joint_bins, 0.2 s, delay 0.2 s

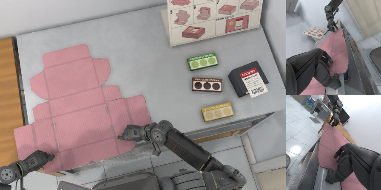R joints -7 38 -32 114 61 -47 -49, 324 -85 4, 7 20 -98, 29 93 21, 21, tips 13 15 92, 14 61 92, 5 37 62, -8 34 56, -18 33 50. L joints -27 47 -2 108 91 -51 -77, 308 256 4, 9 -19 -98, -37 91 -21, 22, tips 12 -15 92, 14 -61 91, 5 -37 62, -8 -34 56, -18 -33 50. Torso joints 798. Base. Camera 83 -89 1402, 28 -7 -96, -23 -97 0

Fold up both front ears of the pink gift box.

127 136 133 127 141 131 121 23 129 129 127 128 128 128 128 128 128 128 128 128 128 128 128 139 126 117 132 115 128 143 25 129 128 127 128 128 128 128 128 128 128 128 128 128 128 128 128 128 128 128
